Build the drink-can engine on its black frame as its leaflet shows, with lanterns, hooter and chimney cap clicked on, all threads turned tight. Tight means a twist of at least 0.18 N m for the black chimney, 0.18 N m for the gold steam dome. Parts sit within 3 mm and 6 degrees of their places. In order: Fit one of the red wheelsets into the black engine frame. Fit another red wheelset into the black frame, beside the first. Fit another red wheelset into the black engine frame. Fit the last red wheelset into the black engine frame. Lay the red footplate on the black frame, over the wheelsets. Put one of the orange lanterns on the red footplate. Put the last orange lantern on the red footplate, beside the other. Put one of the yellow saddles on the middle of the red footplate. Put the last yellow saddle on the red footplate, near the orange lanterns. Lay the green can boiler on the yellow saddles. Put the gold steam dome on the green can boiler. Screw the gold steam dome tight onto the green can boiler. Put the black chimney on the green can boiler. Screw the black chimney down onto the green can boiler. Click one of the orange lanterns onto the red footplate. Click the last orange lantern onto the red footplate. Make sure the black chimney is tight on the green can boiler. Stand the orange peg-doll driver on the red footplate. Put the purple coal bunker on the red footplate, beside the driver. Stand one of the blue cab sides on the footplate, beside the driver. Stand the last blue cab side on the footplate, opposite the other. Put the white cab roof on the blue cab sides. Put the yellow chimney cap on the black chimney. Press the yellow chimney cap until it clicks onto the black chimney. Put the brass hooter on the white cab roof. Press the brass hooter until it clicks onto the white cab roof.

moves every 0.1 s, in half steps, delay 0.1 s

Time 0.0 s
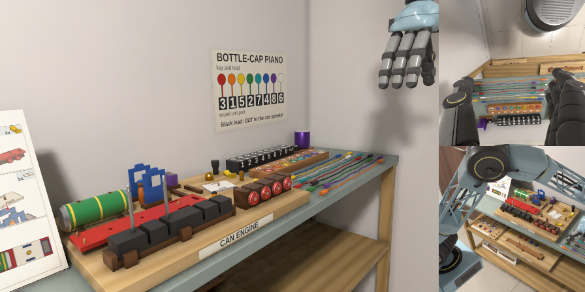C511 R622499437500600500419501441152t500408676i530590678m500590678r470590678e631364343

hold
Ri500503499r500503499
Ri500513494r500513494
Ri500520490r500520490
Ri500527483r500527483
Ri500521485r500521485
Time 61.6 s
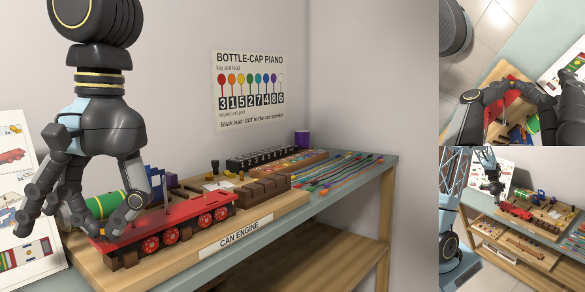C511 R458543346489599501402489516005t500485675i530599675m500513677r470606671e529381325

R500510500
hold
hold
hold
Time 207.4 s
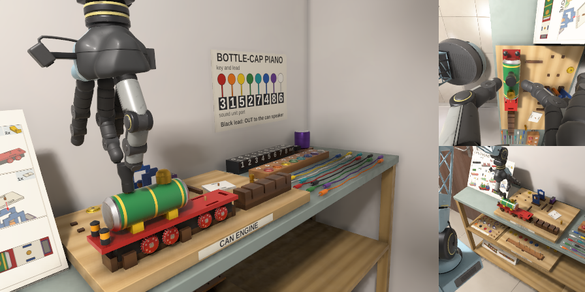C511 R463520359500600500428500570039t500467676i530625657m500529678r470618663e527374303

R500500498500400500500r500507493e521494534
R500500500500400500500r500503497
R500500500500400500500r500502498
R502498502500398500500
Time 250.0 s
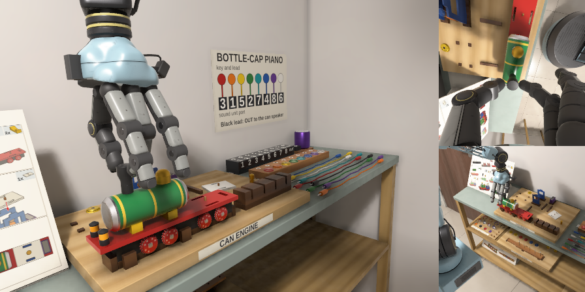C511 R463522359499600500576501435028t500474675i530596676m500525677r470599675e504395269

R500472500i500516490m500502501r500516490
Ri500513491r500514490
R500500500i500511492r500511491
Ri500510491
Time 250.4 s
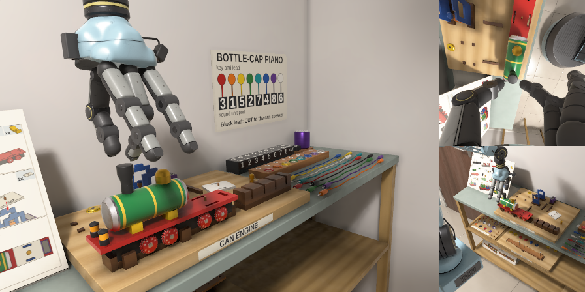C511 R463517359499600500576501435031t500472675i530616664m500526678r470619662e506391268

Rt500499500r500504496
R498500506500498500500t500501500i500505496m500499500
R494498527500486500500t500499500m500500501
R490496551500470500500t500506498i500504497m500490497r500503497
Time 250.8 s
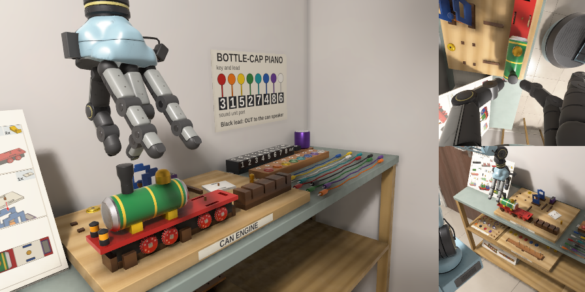C511 R463517360499600500577501436031t500472675i530620661m500526678r470620661e506391269

R486500575500456502500t500500501i500503497m500499500r500505496e490514569
R481506592500446502500t500501500m500498499e487522583
R480514600500440500500t500509497i500499501m500486495r500502498
R480518602500440502500t500500501i500501499m500501501r500503497
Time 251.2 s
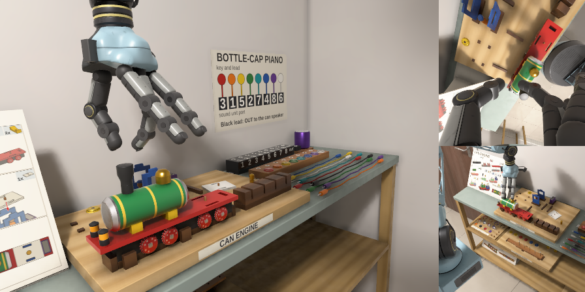C511 R459517377499600500594501467025t500474675i530624658m500522677r470622659e504394282

R482522600500442502500t500503500i500499500m500498500r500502498
R482526598502442502500t500497502i500501499m500508503r500505496
R480534596502444504500i500505496
R481542592500446504500i500505496e497556589
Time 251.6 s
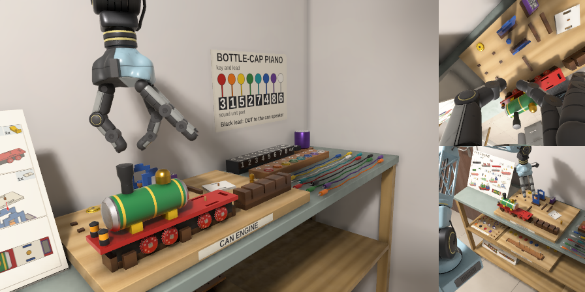C511 R455522398500600500599500511021t500476675i530621661m500520677r470622659e503402303

R485554584500450502500e497562583
R484564572502458502500e498562574
R488564547502472504500e498552552
R496556524502486504500
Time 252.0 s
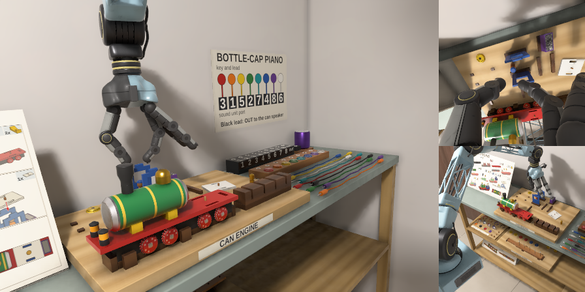C511 R451534415500600500590500544024t500475676i530624658m500523678r470625657e502416322

R499532508
hold
R500500500500500502500
hold
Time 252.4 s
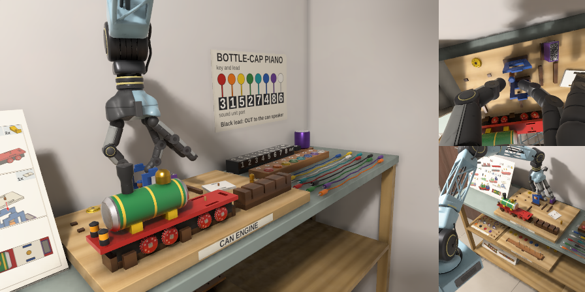C511 R451540417499600500588501547024t500475676i530623658m500523678r470625657e501421326

R500500500500500500500
R500502498
R500518498
R500538496502500498500
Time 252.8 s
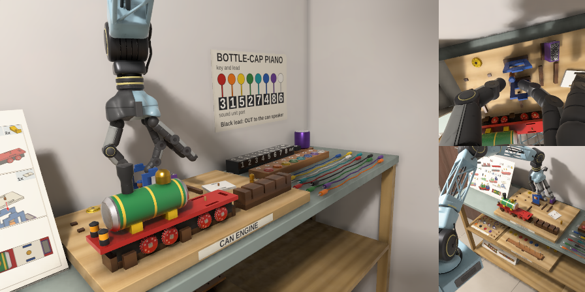C511 R451541416499600500588501547024t500475676i530623658m500523678r470625657e501421326

R500548498
R500548498
R502538502
R502526502
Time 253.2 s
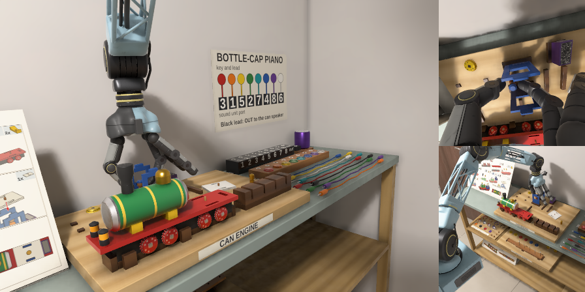C511 R450550416500600501588500548024t500475676i530623658m500523678r470625657e500426327

R500512500
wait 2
Rt500502500m500499500
Rt500505500m500496500
Rm500492500
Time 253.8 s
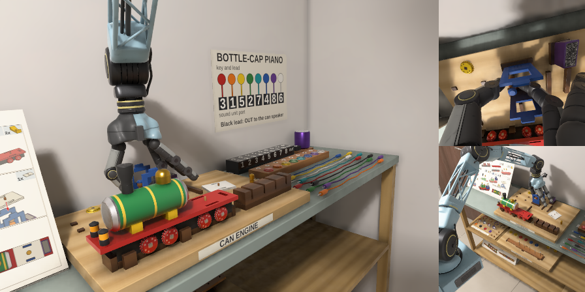C511 R450553416500600501588500548024t500475676i530623658m500523678r470625657e499428327

Rt500505500m500496500
Rt500505500m500496500
Rt500502500m500501500
Rt500509496i500499500m500485494r500497502
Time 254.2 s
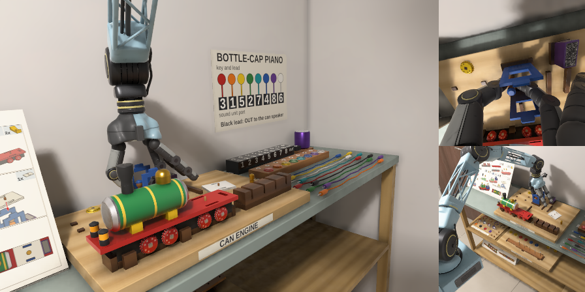C511 R450553416500600501588500548014t500481676i530623658m500518678r470625657e499428327

Rt500518491i500496503m500469485r500494505
R502496500t500526487i500493506m500459477r500493506
R502478498i500494505m500461477r500492506
R500454496i500495504m500461477r500492506
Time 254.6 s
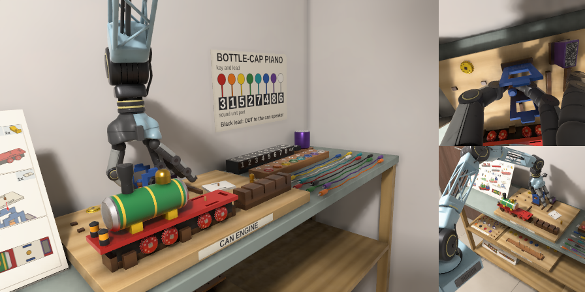C511 R451553416500600501588500548009t500483675i530616665m500516677r470620661e499428327

R495428486i500495503r500492506
R490416475i500496503r500492505e505448465
R489420469i500497502r500492505e503452462
R495436468i500495503r500492505e503460466
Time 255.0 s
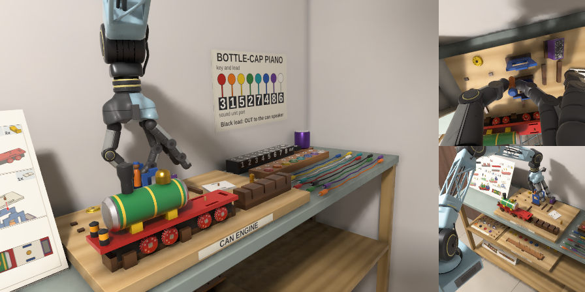C511 R450539413499600501588500547009t500483675i530610669m500515677r470610668e501419323

R517460468500504498500i500498501r500492505
R543482464500508498500i500498501r500492504
R568498452500512496500i500497502r500495502
R584506447500516496500
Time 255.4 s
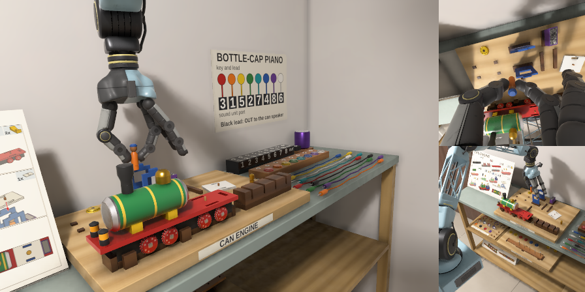C511 R453530406500600501589500545009t500483675i530606671m500515677r470600674e502409315

R589512441500518494500r500497501
R594514442502518494500
R592518442502518494500i500501499e510464453
R590518444502516494500e509472459
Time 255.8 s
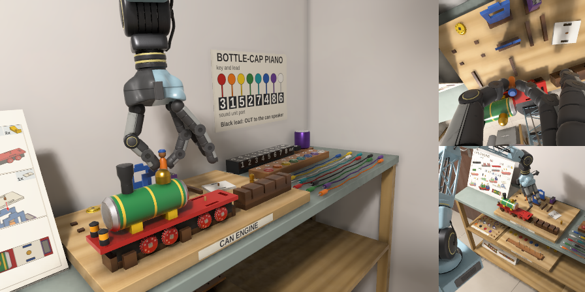C511 R472532394502600502594497533009t500483675i530603673m500515677r470596676e506398305

R579520455502512494500e508480471
R562520469500510496500i500498501e507486485
R535514483e502494494
R511504493i500496502
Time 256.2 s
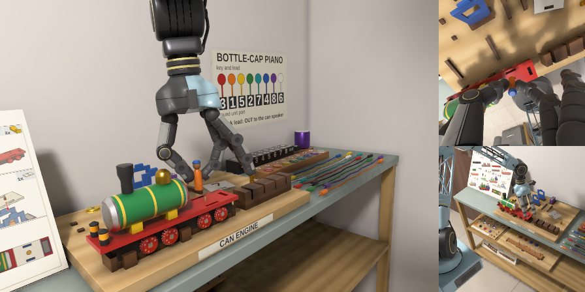C511 R489537385505600503597495524009t500483675i530604672m500515677r470595676e508392299

hold
hold
R500508504500500502500i500497501
R502514504500500504500
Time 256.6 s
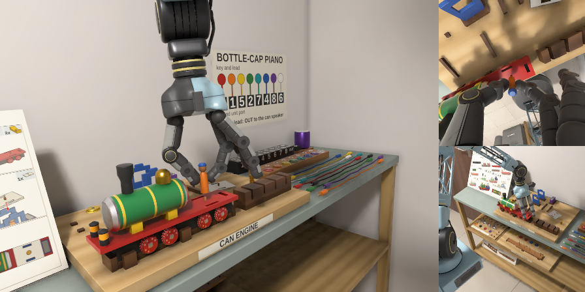C511 R490537384505600502597494523009t500483675i530600674m500515677r470595676e508392299

R502510504500500504500
Ri500497501
hold
hold
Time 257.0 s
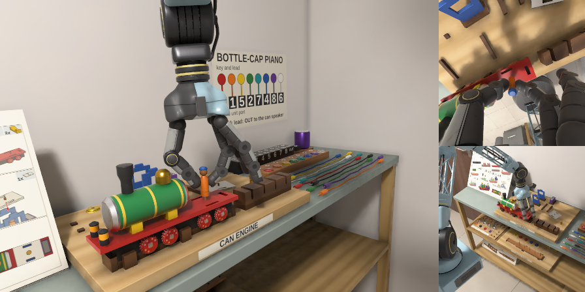C511 R490539385503600502597497523009t500483675i530597675m500515677r470595676e509392301

R500500498
hold
R500500498
R500500498498500500500
